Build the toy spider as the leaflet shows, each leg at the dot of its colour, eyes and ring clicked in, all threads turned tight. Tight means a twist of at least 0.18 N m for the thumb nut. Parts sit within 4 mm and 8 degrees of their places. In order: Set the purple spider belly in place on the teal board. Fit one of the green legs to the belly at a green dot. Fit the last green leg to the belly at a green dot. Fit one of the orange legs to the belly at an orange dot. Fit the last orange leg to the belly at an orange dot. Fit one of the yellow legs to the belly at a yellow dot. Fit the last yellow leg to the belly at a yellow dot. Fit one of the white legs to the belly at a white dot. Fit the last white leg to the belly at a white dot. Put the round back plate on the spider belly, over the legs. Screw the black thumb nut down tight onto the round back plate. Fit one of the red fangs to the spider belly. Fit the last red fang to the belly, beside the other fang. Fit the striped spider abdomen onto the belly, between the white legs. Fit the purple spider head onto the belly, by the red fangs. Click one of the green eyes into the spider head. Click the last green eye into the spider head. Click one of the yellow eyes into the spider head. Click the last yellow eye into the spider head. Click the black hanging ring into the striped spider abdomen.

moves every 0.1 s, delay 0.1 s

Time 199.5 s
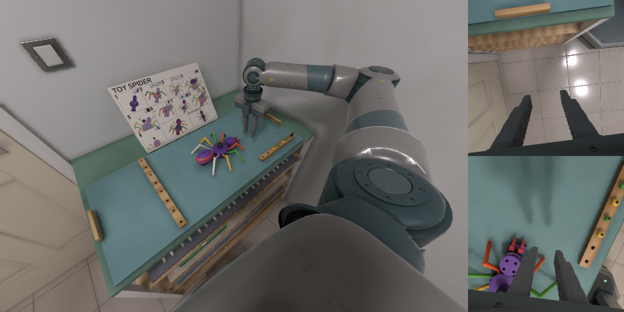C549 R522626389500600501581500441030e600558363 L360619260500600500567500426050e348557176 E461549

R572499491500481500500
R565499492500483500500
R556500493500486499500
R541506495500489499500
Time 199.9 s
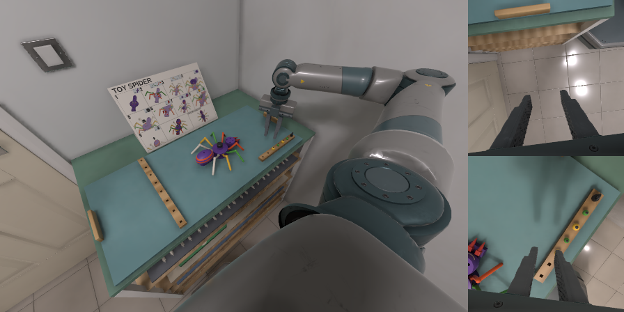C549 R545626387500600501592501460030e620554349 L360619260500600500567500426050e348557176 E461549

R527512496499493499500
R514516497
R506514499
R502509499
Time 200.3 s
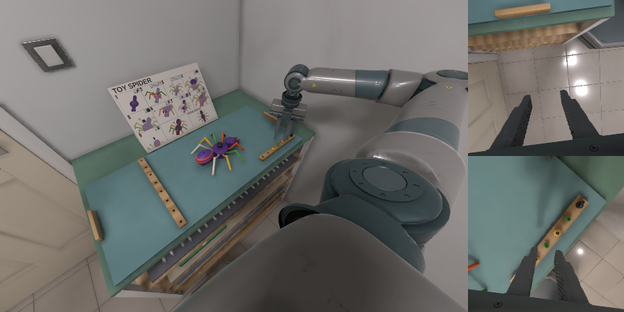C549 R554630386500600500594500467030e626552342 L360619260500600500567500426050e348557176 E461549

hold
hold
hold
R499507499
R499515499
